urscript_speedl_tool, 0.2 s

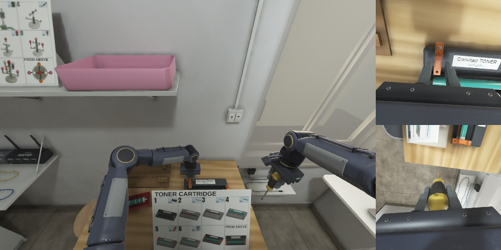R 356 518 314, 0 100 0, -22 0 98, 32. L 13 745 469, 0 100 0, 100 0 1, 26. Base. Camera 822, 0 59 81, 100 0 0

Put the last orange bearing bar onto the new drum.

speedl(in_tool([0.000, 0.000, 0.000, 0.00, 0.00, 0.00]), a=5) # right
rq_move(255) # right
speedl(in_tool([0.000, -0.002, 0.065, 0.00, 0.00, 0.00]), a=5) # left
rq_move(195) # left
set_base([0.000, 0.000, 0.00])
